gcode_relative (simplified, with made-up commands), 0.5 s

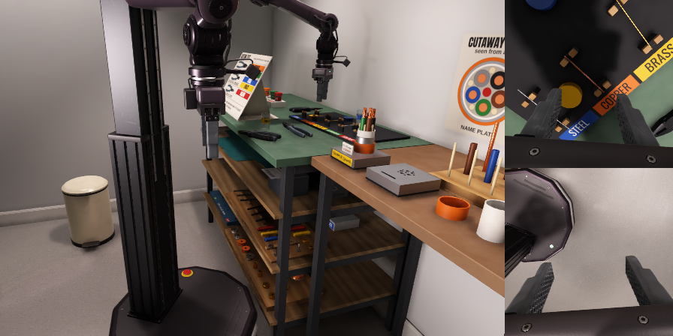R 229 -283 982, 0 0 -100, 50 -87 0, 75. L 386 577 959, 0 0 -100, -22 -98 0, 56. Base. Camera 484 -910 1187, -24 91 -35, 97 26 2

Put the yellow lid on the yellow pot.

T2 G91 G1 X-24.0 Y30.2 Z-1.2 A-0.3 B0.1 C-20.0 S55.7
